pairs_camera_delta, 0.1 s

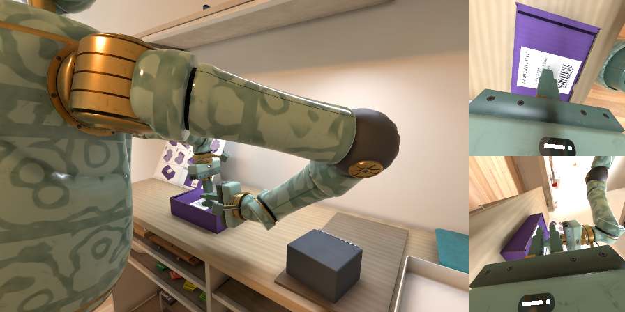R -82 126 705, -75 1 67, -11 -99 -12, 12. L -86 141 844, 15 98 10, -63 17 -76, 0. Base. Camera 394, -1 -98 -21

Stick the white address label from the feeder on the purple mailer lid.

R: position x=+0 y=+0 z=+0 rotation rx=+0.0 ry=-0.1 rz=+0.0 grip=+1 | L: position x=-10 y=-5 z=-14 rotation rx=-0.2 ry=+0.0 rz=+0.1 grip=+1
